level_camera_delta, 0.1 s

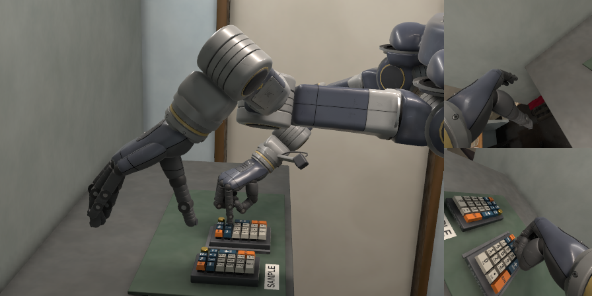R 29 544 1217, -19 98 -8, -89 -21 -41, 0, tips 21 44 80, 17 48 124, 7 44 74, -10 40 66, -22 39 60. L -93 320 724, 0 100 0, 99 0 -12, 96, tips 15 12 123, 21 -106 124, 4 -106 125, -13 -107 122, -28 -104 102. Base. Camera 607, 1 30 95, 100 -2 0

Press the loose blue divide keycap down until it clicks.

R498516501500500500500t500500500i500500500m500500500r500499501l500499500 L500500500 B500500500
